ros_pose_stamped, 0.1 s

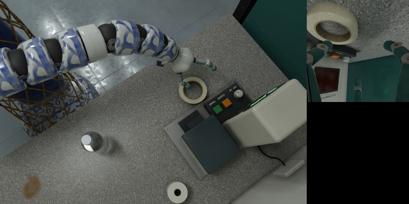R 537 675 91, 43 49 -76, -40 86 33, 113, tips 0 -65 147, 56 33 147, -56 33 147. Camera 715 348 939, -20 14 -97, 57 82 0
pose: {position: {x: 0.5370, y: 0.6748, z: 0.0911}, orientation: {x: -0.150, y: 0.925, z: 0.222, w: 0.270}}
gripper: {position: 0.1134}
thumb: {thumb_x: 0.0000, thumb_y: -0.0645, thumb_z: 0.1469}
index: {index_x: 0.0559, index_y: 0.0326, index_z: 0.1467}
middle: {middle_x: -0.0562, middle_y: 0.0325, middle_z: 0.1467}

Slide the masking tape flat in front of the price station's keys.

pose: {position: {x: 0.5441, y: 0.6854, z: 0.0646}, orientation: {x: -0.151, y: 0.925, z: 0.222, w: 0.270}}
gripper: {position: 0.1138}
thumb: {thumb_x: 0.0000, thumb_y: -0.0646, thumb_z: 0.1469}
index: {index_x: 0.0567, index_y: 0.0321, index_z: 0.1468}
middle: {middle_x: -0.0557, middle_y: 0.0322, middle_z: 0.1468}
